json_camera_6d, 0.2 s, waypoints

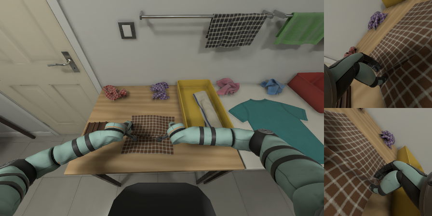R 52 143 674, 0 64 77, 0 -77 64, 22, tips 13 24 103, 18 58 104, 3 59 104. L -179 138 677, 0 64 77, -3 77 -64, 23, tips 13 -24 103, 18 -59 105, 4 -61 104. Base. Head 0 46. Camera 620, 0 -64 -77
{"right": {"position": [0.052, 0.143, 0.674], "rotation": [-1.000, 0.002, -0.001, -0.002, -0.766, 0.643], "gripper": 0.022, "thumb": [0.013, 0.024, 0.103], "index": [0.018, 0.058, 0.104], "middle": [0.003, 0.059, 0.104]}, "left": {"position": [-0.179, 0.138, 0.677], "rotation": [1.000, 0.022, -0.020, -0.030, 0.768, -0.640], "gripper": 0.023, "thumb": [0.013, -0.024, 0.103], "index": [0.018, -0.059, 0.105], "middle": [0.004, -0.061, 0.104]}, "base": [0.000, 0.000, 0.000], "head": [-0.001, 0.798]}

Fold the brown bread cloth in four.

{"right": {"position": [0.052, 0.146, 0.675], "rotation": [-1.000, 0.002, 0.000, -0.002, -0.762, 0.647], "gripper": 0.033, "thumb": [0.013, 0.016, 0.104], "index": [0.018, 0.063, 0.105], "middle": [0.003, 0.063, 0.105]}, "left": {"position": [-0.179, 0.141, 0.680], "rotation": [1.000, 0.022, -0.021, -0.030, 0.763, -0.646], "gripper": 0.032, "thumb": [0.012, -0.016, 0.104], "index": [0.018, -0.063, 0.106], "middle": [0.004, -0.064, 0.105]}, "base": [0.000, 0.000, 0.000], "head": [-0.001, 0.798]}
